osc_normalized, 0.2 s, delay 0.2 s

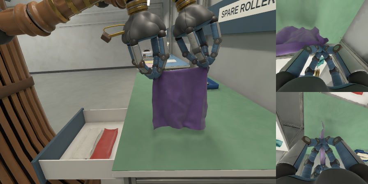R 671 -150 1080, 19 3 -98, 50 86 12, 3, tips 0 -10 176, 10 0 176, 1 12 176, -12 -2 177. L 850 -112 1102, 34 -15 -93, 50 86 4, 5, tips 0 13 179, 11 -1 178, -1 -12 178, -10 1 177. Base. Camera 660 -610 1186, -9 93 -34, 100 7 -7

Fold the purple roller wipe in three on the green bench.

[-0.018, 0.071, -0.063, 0.007, 0.002, 0.000, 1.00, 0.000, 0.000, 0.000, 0.000, 0.000, 0.000, 0.000, 0.000, 0.000, 0.000, 0.000, 0.000, -0.015, 0.067, -0.061, 0.008, 0.013, -0.001, 1.00, 0.000, 0.000, 0.000, 0.000, 0.000, 0.000, 0.000, 0.000, 0.000, 0.000, 0.000, 0.000, 0.000, 0.000, 0.000]
